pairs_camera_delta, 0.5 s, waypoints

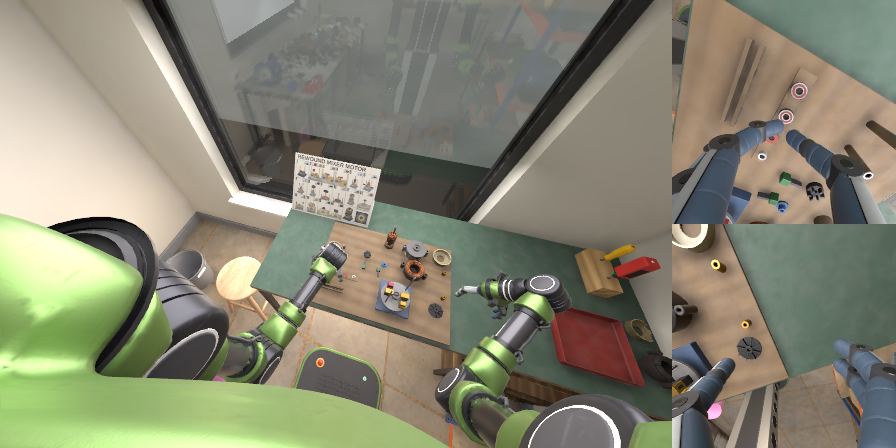R 493 278 783, 3 58 81, 84 42 -33, 108, tips 0 -63 145, 12 62 146, -12 62 146. L 3 184 956, 9 59 80, -9 -80 60, 27, tips 0 11 146, 12 -9 146, -12 -57 147. Base. Camera 961, 0 -57 -82

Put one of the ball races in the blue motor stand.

R: position x=+0 y=+1 z=+0 grip=+1 thumb thumb_x=+0 thumb_y=+0 thumb_z=+0 index index_x=+0 index_y=+0 index_z=+0 middle middle_x=+0 middle_y=+0 middle_z=+0 | L: position x=-2 y=+2 z=+1 rotation rx=+0.1 ry=-0.2 rz=+0.1 grip=+9 thumb thumb_x=+0 thumb_y=+5 thumb_z=+0 index index_x=+0 index_y=-8 index_z=+1 middle middle_x=+0 middle_y=+0 middle_z=+0 | base forward=+0 left=+0 turn_left=+0.0
